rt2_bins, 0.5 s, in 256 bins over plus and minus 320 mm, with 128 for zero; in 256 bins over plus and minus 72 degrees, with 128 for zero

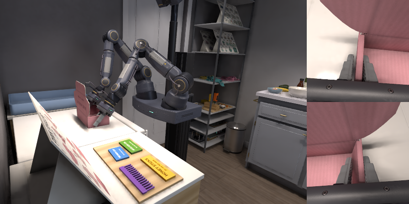R 518 -198 887, 67 -4 -74, -7 -100 -1, 21. L 531 7 873, 64 -4 -76, -6 -100 0, 16. Base. Camera 905 921 1271, -63 -73 -27, -77 64 5

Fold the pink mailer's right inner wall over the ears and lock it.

0 128 128 127 128 128 128 219 128 128 128 128 128 128 217 128 128 128
